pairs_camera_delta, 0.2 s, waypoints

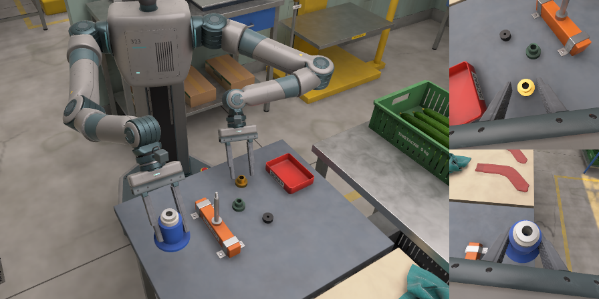R -130 205 1016, 27 96 9, -90 28 -33, 57. L 61 85 1422, 11 99 13, -98 13 -16, 58. Base. Camera 1049, 1 -75 -66

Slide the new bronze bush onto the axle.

R: position x=+0 y=-1 z=+0 grip=-9 | L: position x=-1 y=+13 z=+4 rotation rx=-0.1 ry=+0.1 rz=+0.1 | base forward=+0 left=+0 turn_left=+0.0
